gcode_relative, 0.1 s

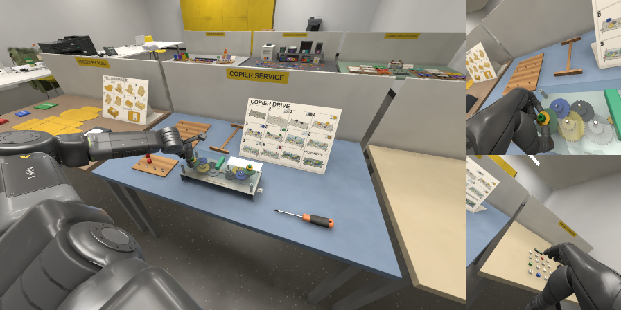R 405 -411 223, 42 2 -91, 91 5 42, 96, tips 15 -12 123, 21 106 124, 4 106 125, -13 107 122, -28 104 102. L 417 543 93, 10 -9 -99, -67 -75 0, 14, tips 17 -24 106, 18 -64 108, 7 -43 74, -10 -40 66, -22 -39 60. Base. Head 37 38. Camera 77 53 597, 61 47 -64, 60 -80 -2

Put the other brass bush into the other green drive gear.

T2 G91 G1 X0.0 Y0.0 Z0.0 A0.0 B0.0 C0.0 S0.0
T2 M100 (thumb) -0.1 -2.2 -0.2
T2 M100 (index) 0.1 2.1 -0.4
